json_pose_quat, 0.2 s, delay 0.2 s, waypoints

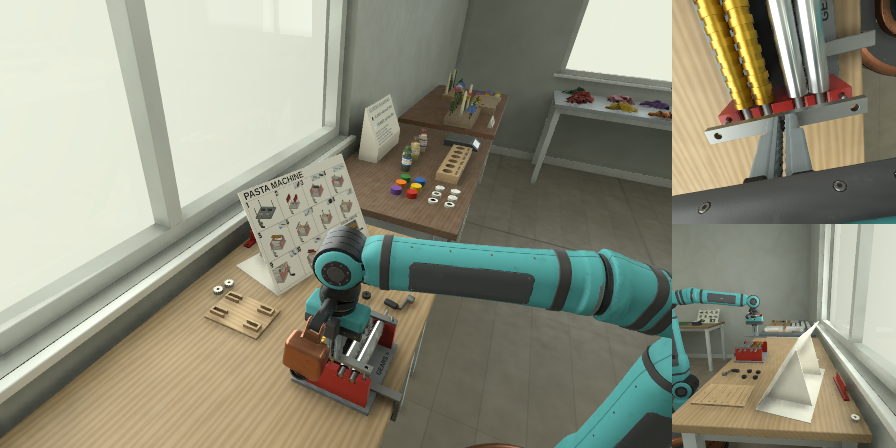R 547 101 136, 0 0 -100, -100 0 0, 5. Base. Camera 358 576 740, 34 -78 -53, -90 -43 6
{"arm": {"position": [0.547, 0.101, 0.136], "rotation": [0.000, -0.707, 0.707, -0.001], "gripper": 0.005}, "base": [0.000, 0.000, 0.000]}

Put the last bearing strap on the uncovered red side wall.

{"arm": {"position": [0.547, 0.101, 0.124], "rotation": [0.000, -0.705, 0.709, -0.001], "gripper": 0.000}}
